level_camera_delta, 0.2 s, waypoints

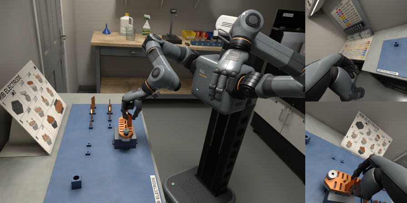R -52 498 830, -5 100 0, -99 -5 15, 5, tips 16 31 123, 25 59 125, 6 45 63, -13 42 57. L 226 274 630, 1 100 0, 52 -1 86, 35, tips 17 -21 124, 26 -72 125, 6 -72 124, -13 -40 67. Base. Camera 650, 4 45 89, 100 -9 0

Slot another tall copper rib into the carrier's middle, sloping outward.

R500500500500500500495t502505499i500496499m500500500r500500500 L500500500500500500501t500500500i500500500m500500500r500500500 B500500500
